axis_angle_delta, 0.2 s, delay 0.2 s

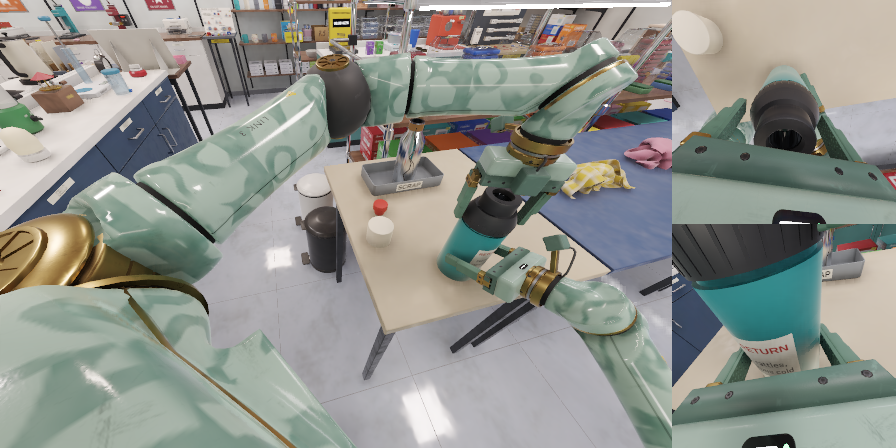R 591 48 65, 25 91 -32, 96 -26 0, 85. L 591 49 177, 0 -1 -100, 54 -84 0, 99. Base. Camera 172 55 466, 51 47 -72, 68 -74 0

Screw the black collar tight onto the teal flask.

right position: 0.0 0.0 0.0; rotation: 0.60 0.79 0.14 0.2; gripper: 7.5
left position: 0.0 -0.1 0.0; rotation: 0.02 0.01 1.00 8.5; gripper: 5.9
base: 0.0 0.0 0.0
